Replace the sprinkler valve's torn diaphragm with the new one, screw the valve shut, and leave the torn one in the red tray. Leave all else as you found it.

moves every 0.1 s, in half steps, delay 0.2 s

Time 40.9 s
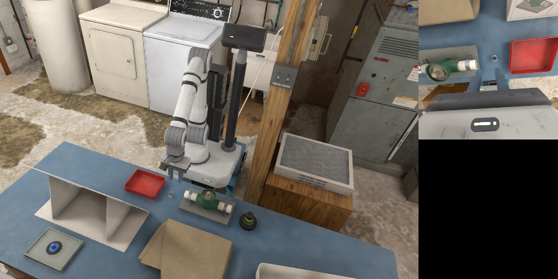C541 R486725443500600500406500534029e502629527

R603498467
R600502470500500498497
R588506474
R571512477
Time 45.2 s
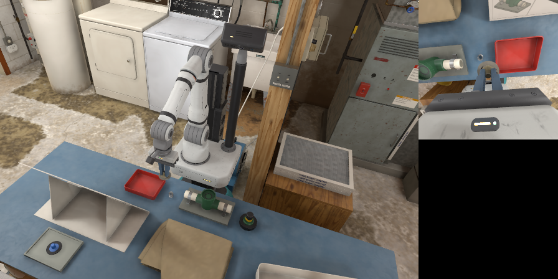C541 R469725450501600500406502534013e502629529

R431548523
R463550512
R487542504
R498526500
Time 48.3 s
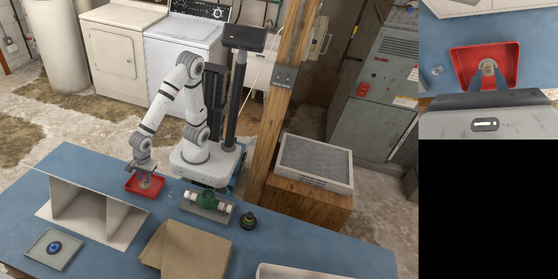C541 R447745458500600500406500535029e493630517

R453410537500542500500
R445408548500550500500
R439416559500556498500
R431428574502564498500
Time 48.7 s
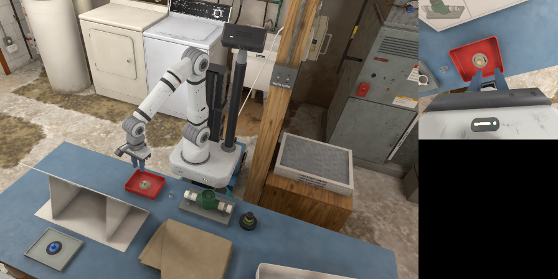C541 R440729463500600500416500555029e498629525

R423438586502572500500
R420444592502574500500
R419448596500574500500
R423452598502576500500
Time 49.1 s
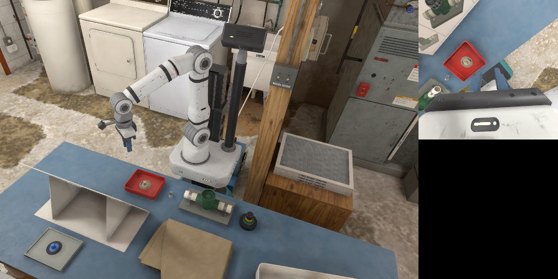C541 R426713478500600500448500586029e501629528

R430454604502576500500
R441456612502576500500
R450458617502576502500
R464464616503576505500
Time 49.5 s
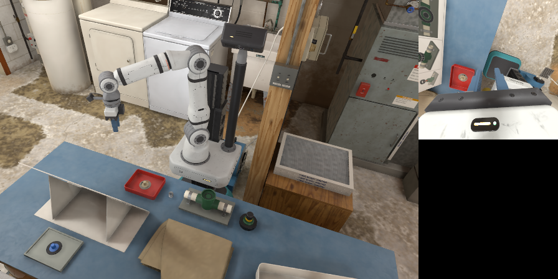C541 R411702498501600499500501600029e498629528

R475468613505576507500
R485472613507576509500
R492474618509576510500
R501478624509576508500
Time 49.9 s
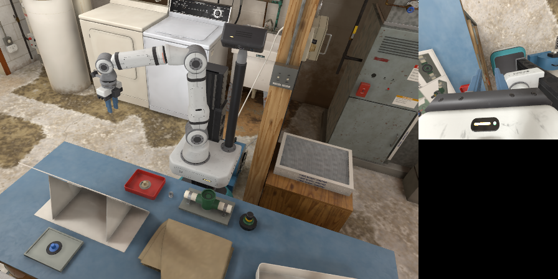C541 R403694522498600501552500586029e497629529

R509480627509578506500
R517482631511578504500
R520482631513576504500
R522484623512572502500
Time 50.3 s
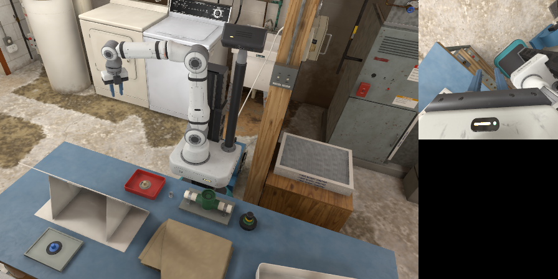C541 R403689547495600508589500546029e499629530

R520484611510564500500
R514490586508548499500
R508494558506534499500
R505496533506520499500
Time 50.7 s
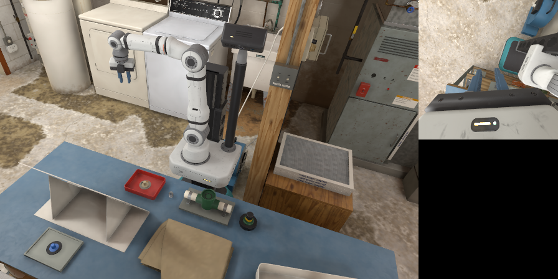C541 R408685572500599516600500497029e496629532

R501498518504510499500
hold
hold
hold
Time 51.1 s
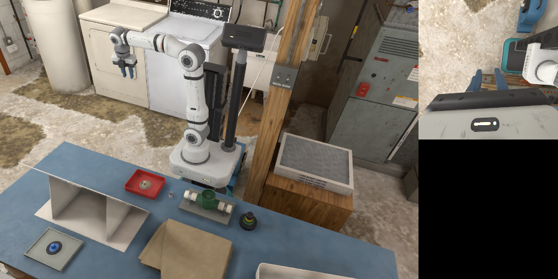C541 R409684581504598519598500480029e493629533

B500500501
B499500510
B498500526
B497500547
R500500498 B496499567
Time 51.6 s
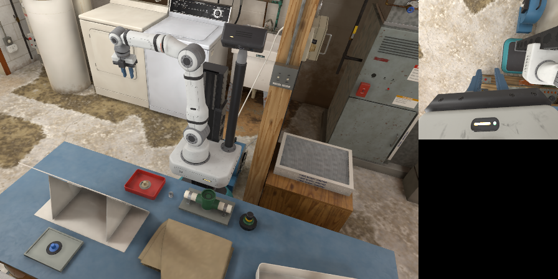C541 R409684581504598520598500480029e493629533

B495499582
R500500498 B494498589
B494498587
B495497580
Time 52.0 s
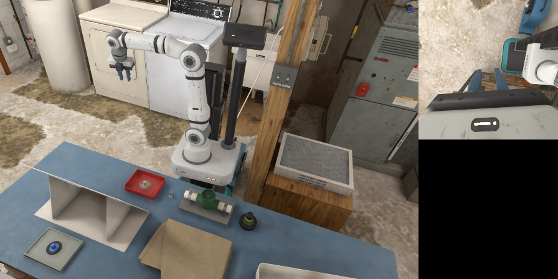C541 R407684571502598520600500491029e496629533

B497497565
B498495541
B500495525
R500500500 B501494516
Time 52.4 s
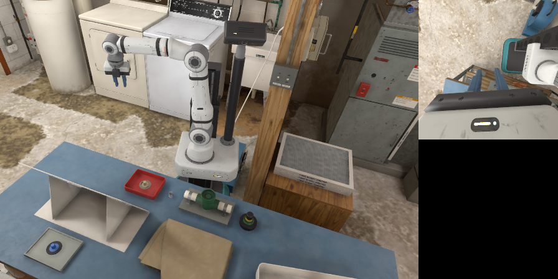C541 R405684556499598520600500507029e499629533

B501494513
R500500502 B500494513
B499494514
B498494514
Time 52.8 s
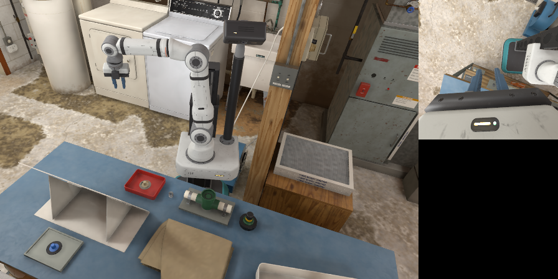C541 R405684553498598520599500510029e499629533

B498493515
B498493516
R500500500 B498493518
B497493520
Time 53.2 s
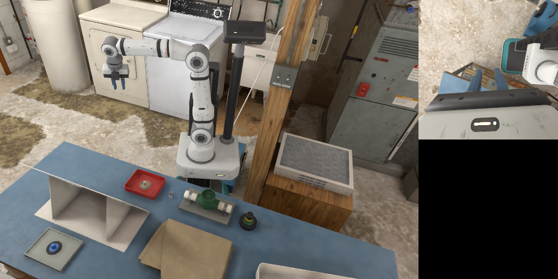C541 R405684550498598520599500513029e500629533

B497493522
B496493522
B496493523
B497492524
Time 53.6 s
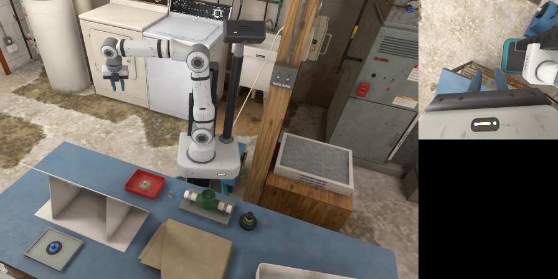C541 R405684547497598520599500516029e501629533

B497492525
B496492526
B496492527
B496492526
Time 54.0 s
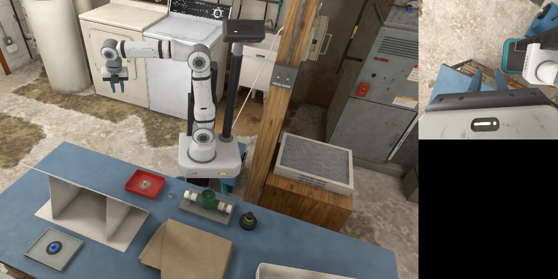C541 R406684542496598520598500521029e501629533

R500500498 B496491526
B496491527
B496491526
B496491526
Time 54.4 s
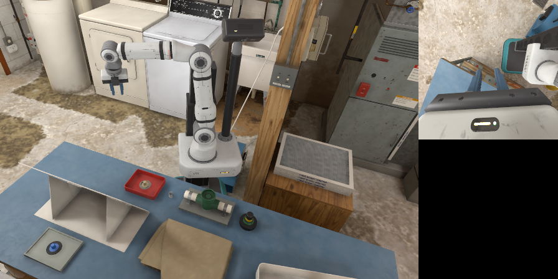C541 R406684537495598520597500526029e502629533

B495491525
B496491525
B496490523
B496490522
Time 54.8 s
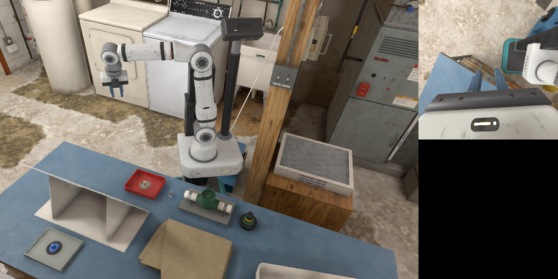C541 R407684532494598519595500531029e503629533

B496490521
B497490519
B497490518
R500500502 B497489516
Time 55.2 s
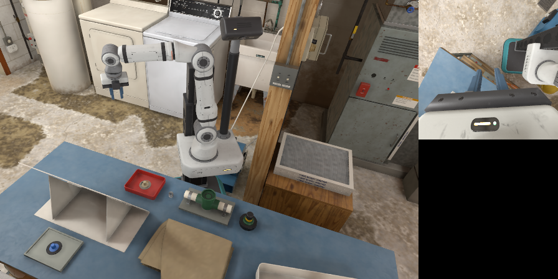C541 R408684529493598519594500535029e504629534

B497489515
B496489512
B495490509
B495490507
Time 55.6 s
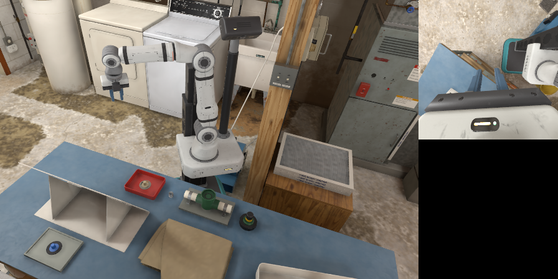C541 R409684525492598519592500539029e505629533

B500500499
B501500487
B500499477
hold
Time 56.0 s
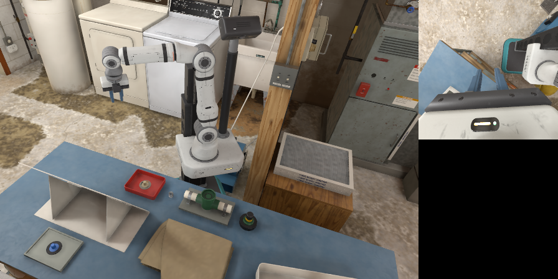C541 R409684523492598518592500540029e505629533

hold
hold
hold
hold
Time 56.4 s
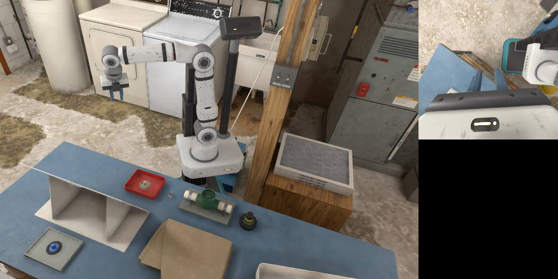C541 R408684526493598519593500538029e505629533

hold
hold
hold
hold
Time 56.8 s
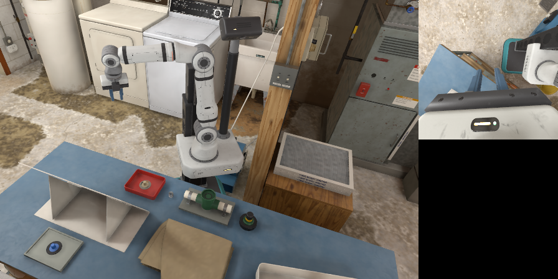C541 R408684526493598519593500537029e504629533

B500500500
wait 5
B500500499
B500500495
B501500491
B501500488
B500500500
B500500499
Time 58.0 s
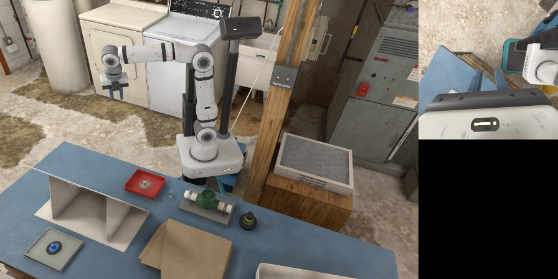C541 R408684527493598519593500536029e504629533

B500500490
B500500474
R500500502 B500500455
B500500437
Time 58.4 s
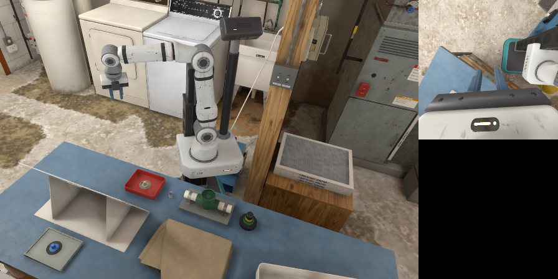C541 R408684528493598519594500535029e504629533

B500500421
R500500502 B500501407
R500500502 B500501395
B499502390
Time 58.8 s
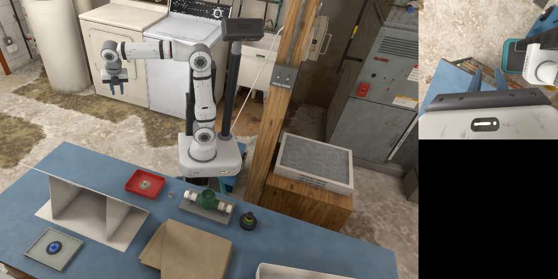C541 R406684541495598520597500524029e502629534

B500502387
R498500500 B500503391
B499506399
B498506409
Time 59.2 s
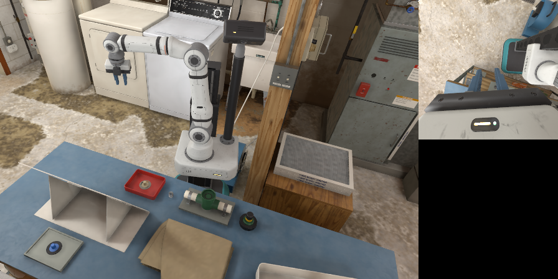C541 R405684564500598520600500502029e498629536

B500504422
R495504495 B499507441
B500507460
R497500495 B504507474
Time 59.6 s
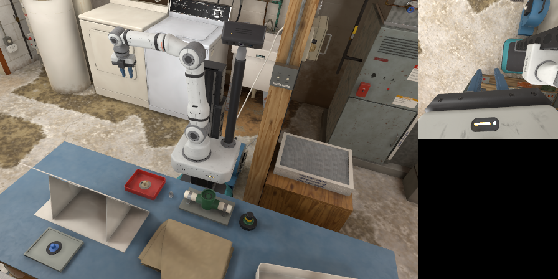C541 R409685583504598520599500484029e495629539

B514508486
B527507488
R497500491 B536506486
B538506484
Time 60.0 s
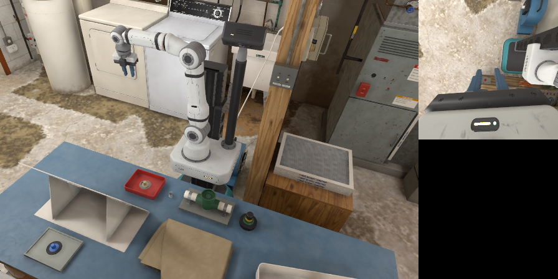C541 R409684583504598519598500481029e494629537

B532505484
B520505483
hold
hold
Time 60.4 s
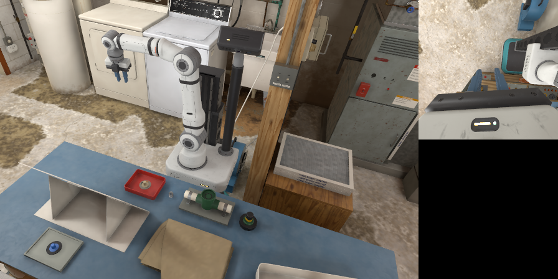C541 R404684568504598520598500482029e489629524

hold
hold
hold
hold
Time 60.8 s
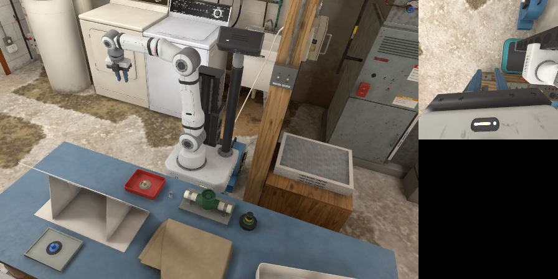C541 R405684570504598520598500480029e489629522

hold
B500500500
R500498500
R500490500e500490500
R500480500e500480500
R500472500e500470500
